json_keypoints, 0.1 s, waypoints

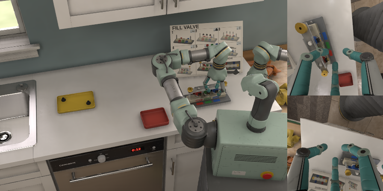R 471 -93 138, 0 0 -100, -6 100 0, 42, tips 0 -32 147, 24 14 147, -24 14 147. L 459 98 137, -1 0 -100, -82 -57 0, 42, tips 0 32 147, 24 -14 147, -24 -14 147. Base. Camera -841 315 1312, 72 8 -69, 9 -100 -2
{"right": {"points": [471.1, -92.3, 257.6, 472.8, -123.6, 137.7, 469.2, -61.5, 137.6], "thumb": [0.0, -31.7, 146.8], "index": [24.0, 14.0, 146.9], "middle": [-24.0, 14.0, 146.9]}, "left": {"points": [459.2, 98.3, 257.4, 433.1, 80.6, 137.5, 484.1, 116.3, 137.3], "thumb": [0.0, 31.6, 147.1], "index": [24.2, -13.9, 147.0], "middle": [-24.1, -13.9, 147.0]}, "base": [0.0, 0.0, 0.000]}

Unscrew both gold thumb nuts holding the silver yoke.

{"right": {"points": [470.4, -92.3, 258.7, 471.5, -115.8, 138.7, 468.9, -68.5, 138.8], "thumb": [0.0, -25.7, 143.8], "index": [11.1, 6.5, 140.9], "middle": [-11.1, 6.5, 140.9]}, "left": {"points": [458.8, 100.0, 258.0, 439.1, 85.4, 138.3, 476.9, 112.2, 137.7], "thumb": [0.0, 25.1, 143.6], "index": [10.8, -6.3, 141.0], "middle": [-10.8, -6.3, 141.0]}}
